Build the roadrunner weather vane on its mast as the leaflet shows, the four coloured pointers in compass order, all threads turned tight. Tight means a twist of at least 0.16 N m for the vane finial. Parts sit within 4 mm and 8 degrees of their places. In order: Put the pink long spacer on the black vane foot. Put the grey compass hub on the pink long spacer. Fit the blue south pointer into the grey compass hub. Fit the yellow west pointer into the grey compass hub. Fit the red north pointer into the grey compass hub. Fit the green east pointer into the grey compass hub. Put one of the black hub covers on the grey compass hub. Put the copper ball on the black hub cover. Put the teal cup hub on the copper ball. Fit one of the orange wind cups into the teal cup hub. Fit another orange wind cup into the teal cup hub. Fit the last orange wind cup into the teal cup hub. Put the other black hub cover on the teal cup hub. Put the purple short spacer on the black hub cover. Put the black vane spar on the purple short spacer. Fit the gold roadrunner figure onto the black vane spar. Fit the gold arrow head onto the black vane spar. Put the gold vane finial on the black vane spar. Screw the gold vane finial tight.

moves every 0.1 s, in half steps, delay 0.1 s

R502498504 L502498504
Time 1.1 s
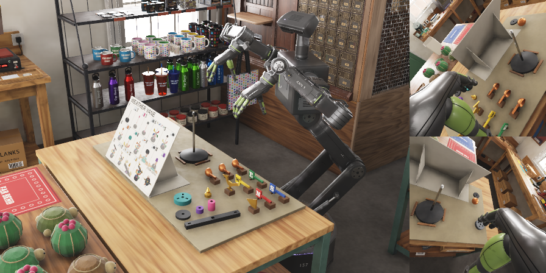C525 R517669770500600500401500484096t515488623i521606624m504606625r487607622l472604602e529635849 L541678689500600500599500515096t515512623i521394624m504394625r487393622l472396602e624672670

Lm500502500
Li498500500m500519499r500511501l500502501
R502498501 L502496501i496500500m500544485r500542494l502524507
Li495500500m501555462r502563467l506554496
Lm502540457r503550448l507560468
Li498500500m502517470l505538455
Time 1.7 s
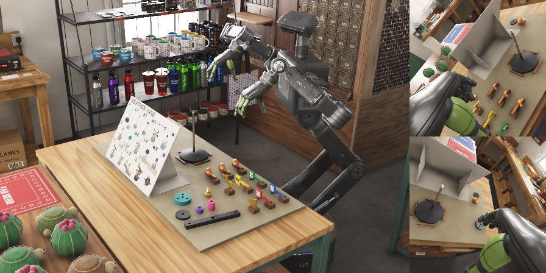C525 R517669770500600500401500484096t515488623i521606624m504606625r487607622l472604602e529635849 L541678689500600500599500515080t515512623i517394624m504440609r488438613l474424609e624672670

Ll501511465
Lm500501494l500500486
Lm500500495r500499495l500499494
Rm500498500
Ri498500500m500481499r500489501l500498501
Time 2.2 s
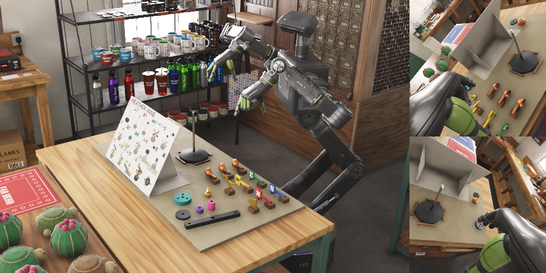C525 R517669770500600500401500484096t515488623i521606624m504606625r487607622l472604602e529635849 L541678689500600500599500515072t515512623i515395624m506457576r490460569l478462562e624672670

Ri496500500m500456485r500458494l502476507
Ri495500500m502445462r502437467l506446496
Rm502460457r503450448l507440468
Ri498500500m502483470l505462455
Rl501489465
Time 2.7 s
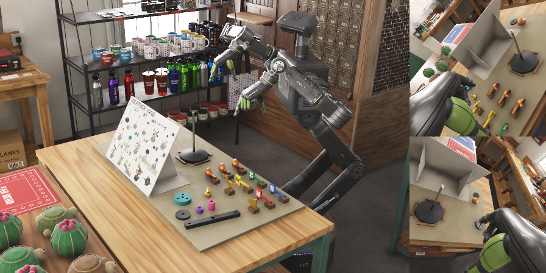C525 R517669770500600500401500484073t515488623i516605624m505547591r489543590l477549597e529635849 L541678689500600500599500515072t515512623i515394624m506457574r490460566l478461560e624672670

Rm500499494l500500486
Rm500500495r500501495l500501494
hold
R504498501497502498500
R508500499494502495500
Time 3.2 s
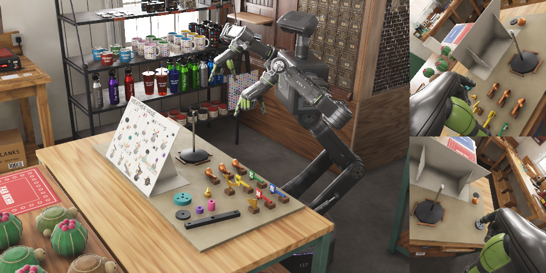C525 R517669770500600500401500484072t515488623i515605624m506544575r490540567l478539560e529635849 L541678689500600500599500515072t515512623i515394624m506457574r490460566l478461560e624672670

R514504498490504490500e501498506
R518506496486506485500e501496508
R522504494481510481500e499498512
R527504490478512476500e498500513
R533504489474514471500e498502516
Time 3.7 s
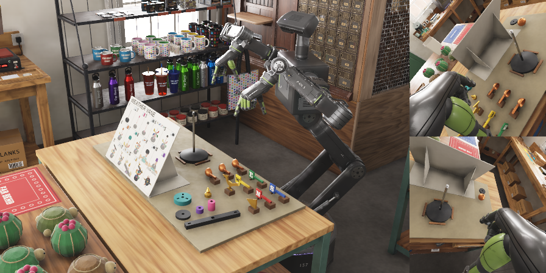C525 R521670767511599489401509489072t515488623i515606624m506544574r490540566l478539560e529634851 L541678689500600500599500515072t515512623i515394624m506457574r490460566l478461560e624672670

R538502488472518467500e499502519
R542498486470522460500e500500520
R548494486469526455500e499500522
R549488487469532448500e499502524
R551480488468536442500e498502526
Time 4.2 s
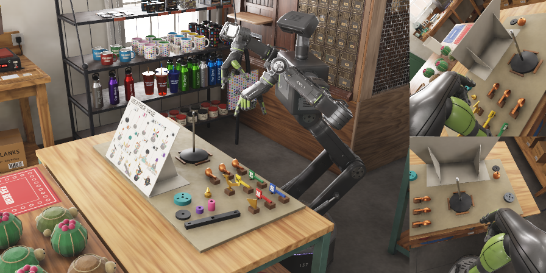C525 R532670762537584460409541501072t515488623i515606624m506544574r490540566l478539560e529635857 L541678689500600500599500515072t515512623i515394624m506457574r490460566l478461560e624672670

R553472489470540436500e499504529
R553464489470542429500e499504532
R547456490474546421500e501506533
R541446495478550415500e501506536
R534440498481552407500e503506537
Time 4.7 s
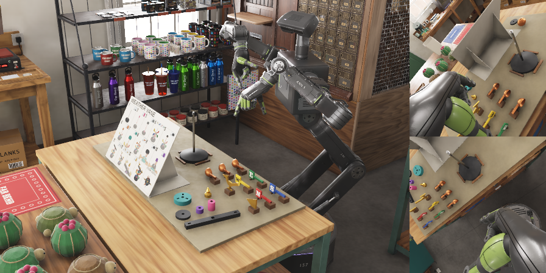C525 R547661757553538424453588511072t515488623i515606624m506544574r490540566l478539560e529635866 L541678689500600500599500515072t515512623i515394624m506457574r490460566l478461560e624672670

R526434502485554399500e503506540
R515432503490554396500e504508538
R504430508493552388500e504510538
R493428512496550380500e506510542
R480428517496550373500e508510543
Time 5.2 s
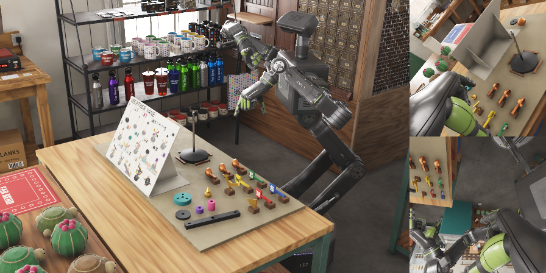C525 R551642756518491402548588501072t515488623i515606624m506544574r490540566l478539560e530637877 L541678689500600500599500515072t515512623i515394624m506457574r490460566l478461560e624672670

R463430523497548369500e508514543
R448436527494546366500e511512543
R431444529489546366500
R415454534486548371500
R405470542483548381500
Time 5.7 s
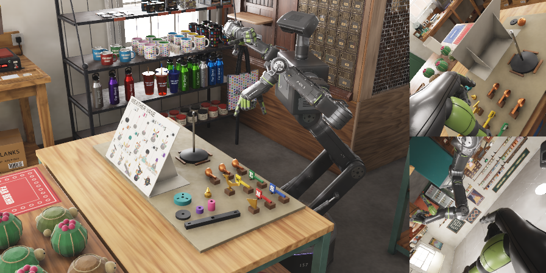C525 R537624761463502407592486463072t515488623i515606624m506544574r490540566l478539560e534639889 L541678689500600500599500515072t515512623i515394624m506457574r490460566l478461560e624672670

R398488547484550397500
R398506554485552409500e515506531
R403520561489554420500e511508525
R411538566495554429500e512506524
R425550572499554437500e515502521
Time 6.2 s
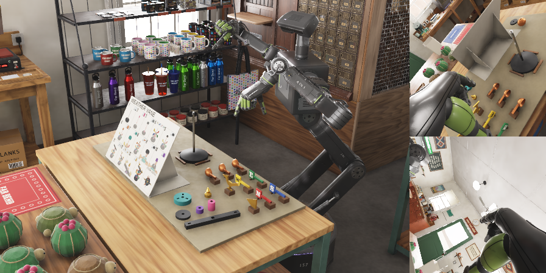C525 R509624774442540429518421442072t515488623i515606624m506544574r490540566l478539560e538641898 L541678689500600500599500515072t515512623i515394624m506457574r490460566l478461560e623672670

R437560575502554440500e513500517
R452566579507550443500e513498517
R467568582509546447500e514498518
R482570581511544451500e514498515
R494570580513542452500e512500514
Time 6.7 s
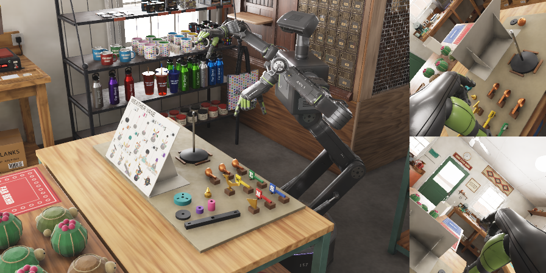C525 R493642795447574458447433448072t515488623i515606624m506544574r490540566l478539560e541641903 L541678689500600500599500515072t515512623i515394624m506457574r490460566l478461560e623673670

R506566576513538455500e511500513
R514560572515534459500
R522554568516530462500
R527546562515526466500
R527538557514522468500
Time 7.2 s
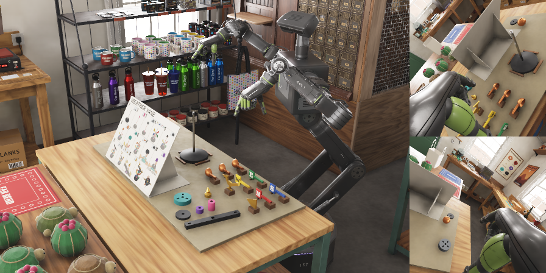C525 R495661816472594482411467467072t515488623i515606624m506544574r490540566l478539560e545642907 L541678689500600500599500515072t515512623i515394624m506457574r490460566l478461560e623673670

R528534550513518472500
R528528543512516477500
R526522536511514481500
R520514530509510484500
R515510523507508488500
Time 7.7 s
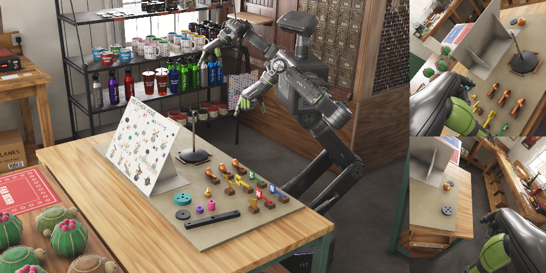C525 R503670829494600496402493481072t515488623i515606624m506544574r490540566l478539560e547642909 L541678689500600500599500515072t515512623i515394624m506457574r490460566l478461560e623673670

R511506515503506492500
R507502508502502497500
hold
hold
R500498503
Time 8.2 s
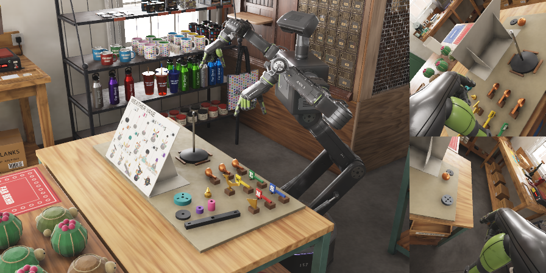C525 R506672832500600500401500485072t515488623i515606624m506544574r490540566l478539560e547641910 L541678689500600500599500515072t515512623i515394624m506457574r490460566l478461560e623673670

hold
R502498504
R502498504
R502496504
hold
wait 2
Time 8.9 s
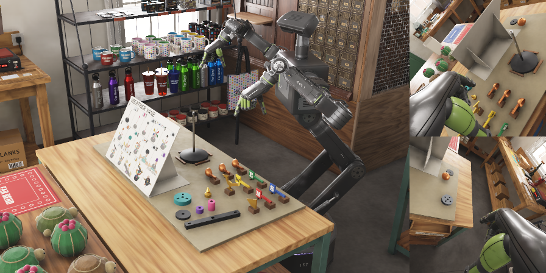C525 R506672833500600500401500485072t515488623i515606624m506544574r490540566l478539560e547642910 L541678689500600500599500515072t515512623i515394624m506457574r490460566l478461560e623673670

R500500503 B501501502
B507505512
B515512528
B523519544
B529525556
B534529565
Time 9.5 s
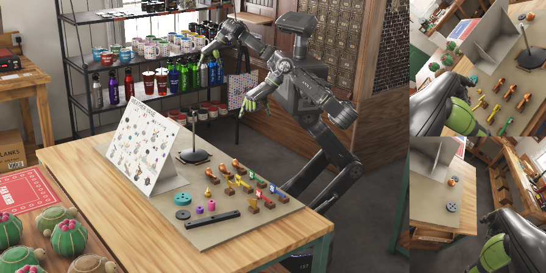C525 R500672820499600500403499477072t515488623i515606624m506544574r490540566l478539560e535642899 L546677680500600500598500522072t515512623i515394624m506457574r490460566l478461560e629672666

B536531569
B536531569
B534529565
B529525556
R505496507 B523520545
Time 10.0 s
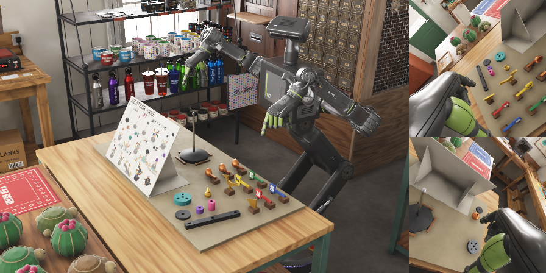C525 R484672769500600500411500454072t515488623i515606624m506544574r490540566l478539560e499642856 L564678644500600501589500546072t515512623i515394624m506457574r490460566l478461560e648673653

B516513531
B508506515
hold
hold
hold
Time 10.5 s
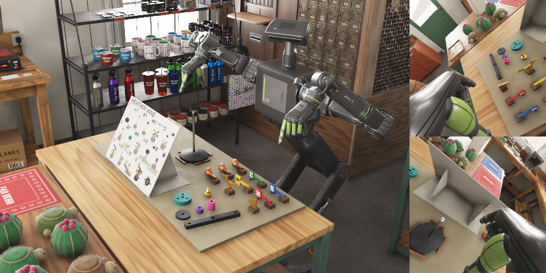C525 R483672749500600500416500445072t515488623i515606624m506544574r490540566l478539560e489642837 L574678632500600500584500554072t515512623i515394624m506457574r490460566l478461560e657673650

hold
hold
hold
hold
hold
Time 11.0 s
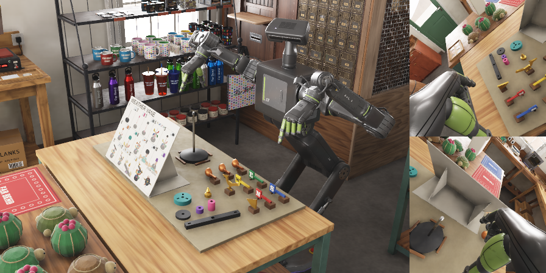C525 R483672749500600500416500445072t515488623i515606624m506544574r490540566l478539560e489642837 L574678633500600500584500554072t515512623i515394624m506457574r490460566l478461560e657673650

R496498500501504497500t500503501i500497501
R491496492501510493500t500512501i500489501
R488496486501512493500i500489501
R485496486501514490500t500512500i500487500
R479496480501520486500t500511500i500487500
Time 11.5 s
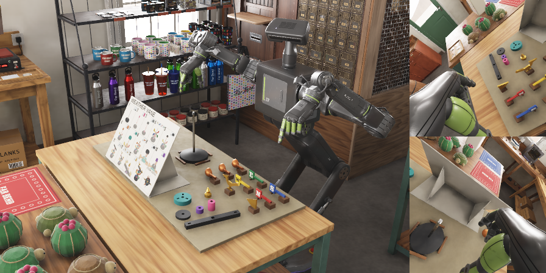C525 R481671747504600501413503450056t515498625i515595625m506544574r490540566l478539560e488641834 L574678633500600500584500554072t515512623i515394624m506457574r490460566l478461560e657673650

R475494475500526484500t500513500i500487500
R471492473499528482500t500513500i500487500
R470492471498528480500t500511500i500488500
R469492469498528480500t500510500i500488500
R469492469496530481500t500509500i500489500
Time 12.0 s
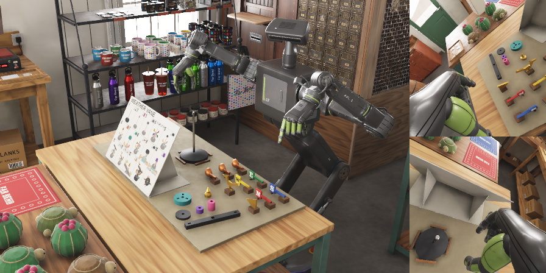C525 R475670740520598498406518471029t515516624i515575625m506543574r490540566l478539560e486638823 L574678633500600500584500554072t515512623i515394624m506457574r490460566l478461560e657673650

R467494470494530481500t500509500i500496500
R467494470494530481500t500508500i500496500e501494461
R467492470492530482500t500506498i500492498m500500499r500500499l500501499
R470490471490530483500t500503500i500497500m500501500r500500499
R470492471489528481500t501508498i501492498m500500499
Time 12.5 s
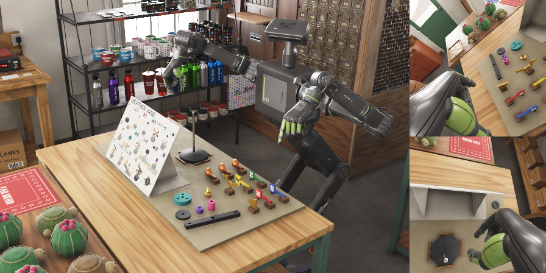C525 R466668730536592486407536496010t515529624i516564625m506543574r490540566l478539560e486637811 L574678633500600500584500554072t515512623i515394624m506457574r490460566l478461560e657673650

R470494471487528482500t500500501i500502501m500500501r500500501l501500501
R470494471487528485500t500505499i500495499m500500499r500500499l501500500
R470494471487528485500t499497501i499504501m500500501r500500501
R472494470485528486500
R473494472485528486500
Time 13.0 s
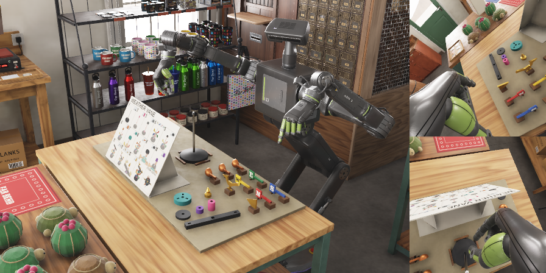C525 R458666720545582465416552515003t515533624i516560624m506544573r490540566l479539559e485639801 L574678633500600500584500554072t515512623i515394624m506457574r490460566l478461560e657673650

R473492472484526488500l500500501
R473492472482526489500
R475494475485524490500
R479496480486520492500
R482494480487518493500r500500499
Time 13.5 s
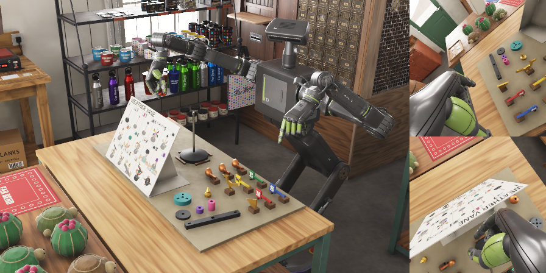C525 R451665711543571444428565526008t515530624i515563625m506544575r490540567l479539560e485642794 L574678633500600500584500554072t515512623i515394624m506457574r490460566l478461560e657673650

R484496484488516495500
R486496487489512497500
R491496492492510498500
R494496494495508498500
R495498496496506500500
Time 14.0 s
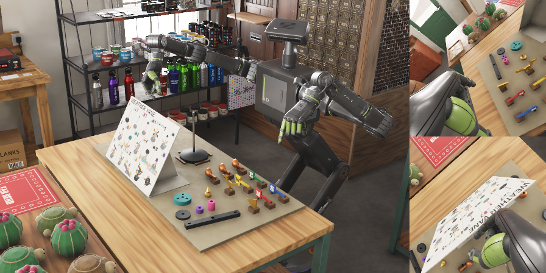C525 R446664705538562432435571528008t515530624i515563625m506544575r490540566l479539560e485643791 L574678633500600500584500554072t515512623i515394624m506457574r490460566l478461560e657673650

hold
hold
hold
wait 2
R502496503
Re503492498
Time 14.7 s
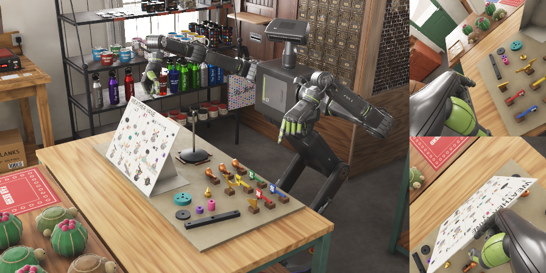C525 R445664704536561429436571529008t515530624i515563625m506544575r490540566l479539560e485644791 L574678633500600500584500554072t515512623i515394624m506457574r490460566l478461560e657673650

hold
hold
hold
R497500520504494500500
R495502540508488502500t500494500i500507500
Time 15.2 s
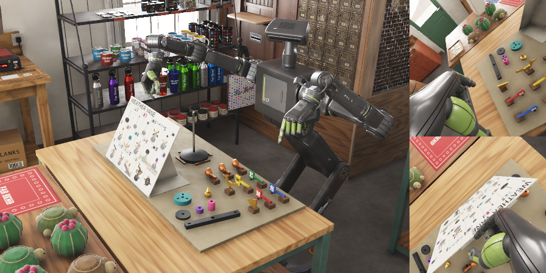C525 R446663705537561430436571528008t515530624i515563625m506544575r490540566l479539560e486643791 L574678633500600500584500554072t515512623i515394624m506457574r490460566l478461560e657673650

R490502568516478507500t500482500i500519500
R487502595523468512500t500480500i499520500
R484504615525462516500t500486500
R482506623525458520500i500505500e494492570
R482506627525454525500e498494582
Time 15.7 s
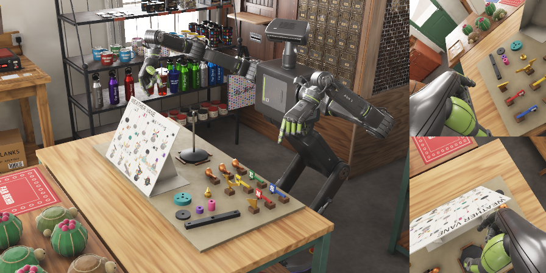C525 R442665728544576453422559521038t515510625i515584625m506544575r490540566l479539560e484642801 L574678633500600500584500554072t515512623i515394624m506457574r490460566l478461560e657673650

R483506629525452527500e500500590
R485508628521452529500e503510599
R485508628517450530500e510516607
R486510627513450532500e517526612
R487510629510450534500e526534616
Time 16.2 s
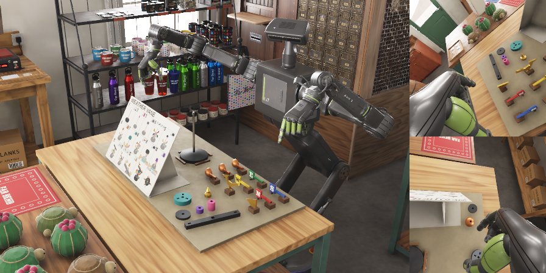C525 R437669763533594488406532491040t515509624i515584625m506544575r490540566l479539560e485644827 L574678633500600500584500554072t515512623i515394624m506457574r490460566l478461560e657673650

R489510623507450533500
R490508616504452532500
R492506596500460528500
R494506579498468522500
R495504553499478514500
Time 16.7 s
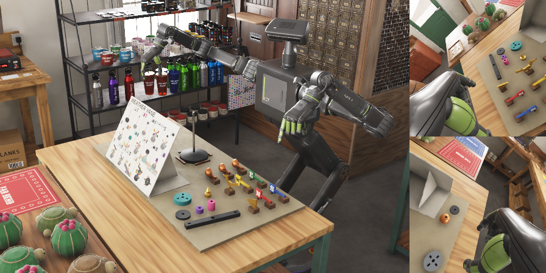C525 R433671794506600500412505454040t515509624i515584625m506544575r490540566l479539560e494655855 L574678633500600500584500554072t515512623i515394624m506457574r490460566l478461560e657673650

R498502533500486509500
R499500514500492504500
hold
hold
hold
hold
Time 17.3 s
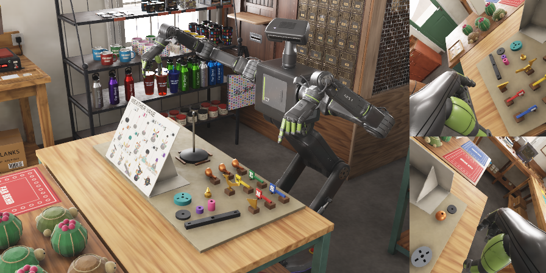C525 R432672800500600500416500445040t515509624i515584625m506544575r490540566l479539560e498660862 L574678633500600500584500554072t515512623i515394624m506457574r490460566l478461560e657673650

hold
R502498499
hold
R502498499
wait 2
B499503500
B498513501
R503496498 B496527501
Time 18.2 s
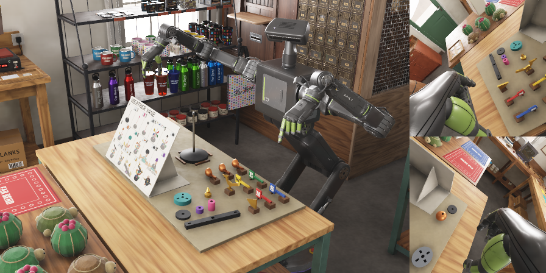C525 R432672800500600500416500446040t515509624i515584625m506544575r490540566l479539560e498660861 L574678633500600500584500554072t515512623i515394624m506457574r490460566l478461560e657673650

B494540502
B492550502
B491555503
B491554502
B492550502
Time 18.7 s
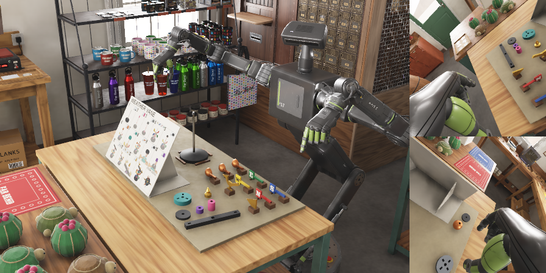C525 R449671778500600501417500445040t515509624i515584625m506544575r490540566l479539560e512659844 L593678613500600501584500555072t515512623i515394624m506457574r490460566l478461560e672674634

B493542502
B495530502
B497516501
hold
hold
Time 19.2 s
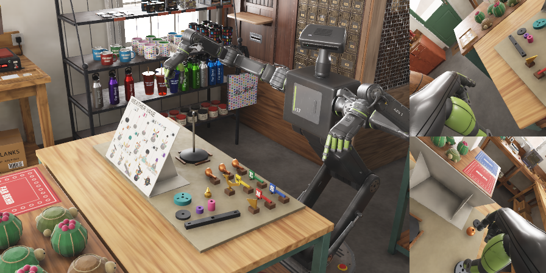C525 R461671765500600501417500444040t515509624i515584625m506544575r490540566l479539560e525660829 L606678601500600501583500555072t515512623i515394624m506457574r490460566l478461560e687672620

hold
hold
hold
hold
hold
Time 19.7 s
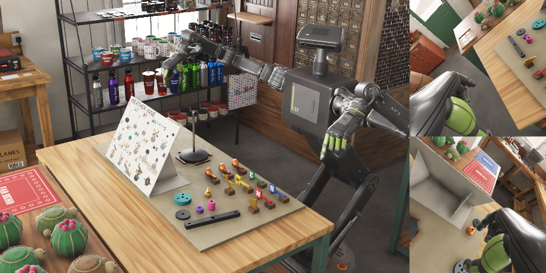C525 R460672767500600500417500444040t515509624i515584625m506544575r490540566l479539560e525660829 L605678602500600500583500555072t515512623i515394624m506457574r490460566l478461560e687673620

hold
hold
R501504502 L501502502
R502514499e500516500 L502514499e500516500
R502524499e499528498 L502524499e500524500
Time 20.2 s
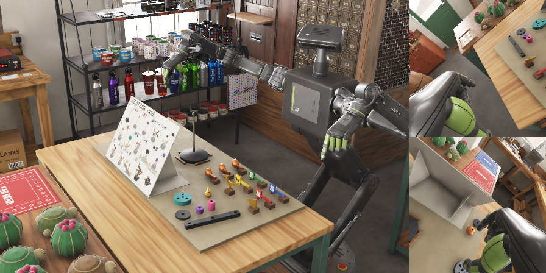C525 R460673767500600500417500444040t515509624i515584625m506544575r490540566l479539560e525660829 L605678602500600500583500555072t515512623i515394624m506457574r490460566l478461560e687673620

R501522502e499528498 L501524502e500524500
R501510502 L501510502e500512500
Le500502500
hold
hold
hold
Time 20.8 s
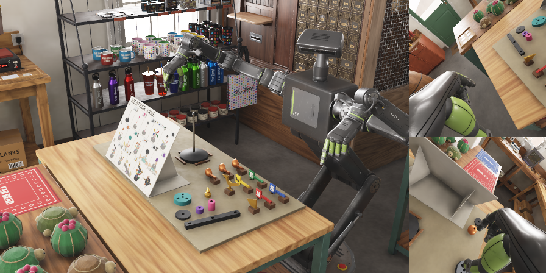C525 R460677766500600500417500444040t515509624i515584625m506544575r490540566l479539560e525665829 L605682602500600500583500555072t515512623i515394624m506457574r490460566l478461560e687677620

B501506500
B502516499
B503521499
B502515499
hold
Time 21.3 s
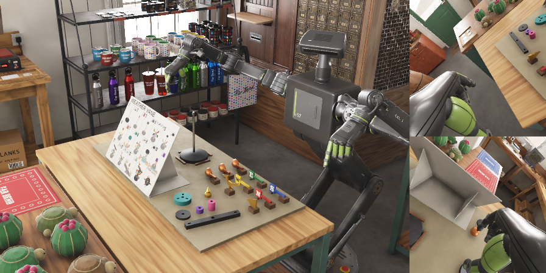C525 R463677761500600500417500445040t515509624i515584625m506544575r490540566l479539560e528665825 L607683596500600500583500555072t515512623i515394624m506457574r490460566l478461560e689678615

hold
hold
hold
hold
hold
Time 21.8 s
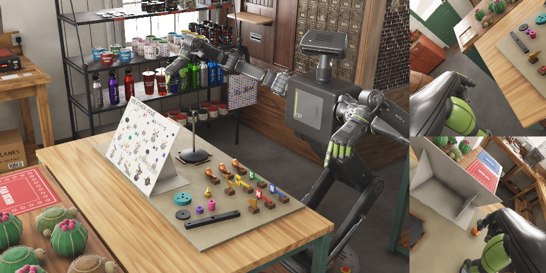C525 R463677762500600500417500445040t515509625i515584625m506544575r490540566l479539560e528665824 L607682597500600500583500555072t515512623i515394624m506457574r490460566l478461560e690677614

hold
hold
hold
R502500499t500502500i500499500
R512498484499504498500t500506500i500495500
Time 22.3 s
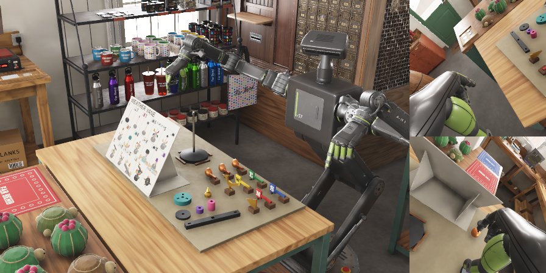C525 R463677761500600500417500445039t515509624i515584625m506544575r490540566l479539560e528665824 L607683596500600500583500555072t515512623i515394624m506457574r490460566l478461560e690678613

R525498463497506499500
R542500436495512498500t500504500i500495500
R557504412494516497500t500503500i500495500
R564508396493518495500t500503500
R562512388491520496500t501506499i501493499m500500499l500500499e476472456
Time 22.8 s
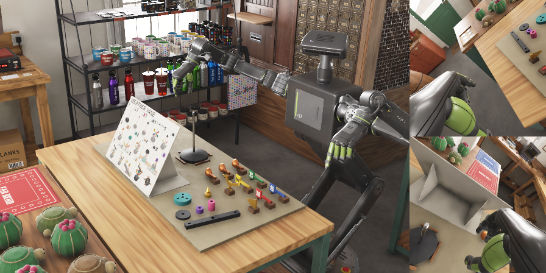C525 R474678745502600496412500453029t515516625i515577625m506544575r490540566l479539560e526663821 L607683596500600500583500555072t515512623i515394624m506457574r490460566l478461560e690677614

R558518386491520496500t500502500i500499500
R556522385489520497500
R551530385489520497500m500500501
R547532385490522499500t500499500e470474412
R542538386490522499500e473476405
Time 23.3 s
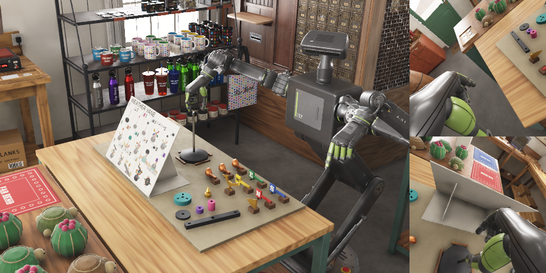C525 R489684713504599487405500470026t515518624i515575625m506544574r490540566l479539559e518657804 L607683596500600500583500555072t515512623i515394624m506457574r490460566l478461560e690677614

R538542386490520499500e477484396
R533546386489520497500e481494387
R531548385490520499500e487502384
R529552386488518500500e494512380
R525556388489518501500e503518380
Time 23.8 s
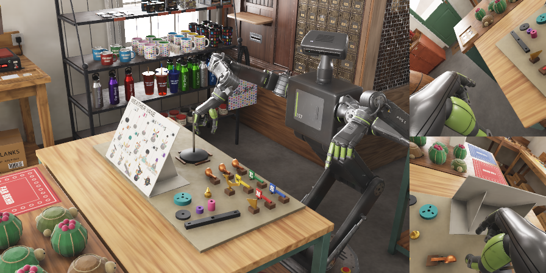C525 R498697681503598478401500488027t515518624i515575625m506544575r490540566l479539559e513653775 L607683595500600500583500555072t515512623i515394624m506457574r490460566l478461560e690677614

R520558391489518501500e513524381
R516558391489518501500e521532384
R512564393489518501500e528542384
R508566393489518501500e538550386
R504570395489516501500e549552389
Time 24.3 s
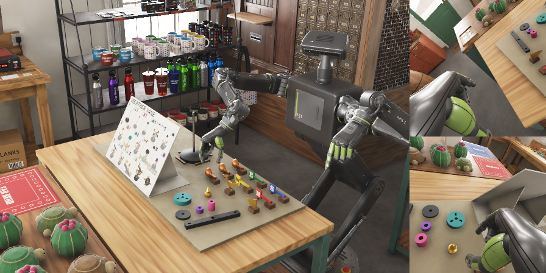C525 R503714650499595470400500505027t515518624i515575625m506544575r490540566l479539559e516661743 L607683595500600500583500555072t515512623i515394624m506457574r490460566l478461560e690677614

R502568399492516502500e560562394
R498558412492514502500e562572409
R497552428492512502500e560580426 Le499500498
R496538455495508503500e551564452
R495522475496504502500e537540464
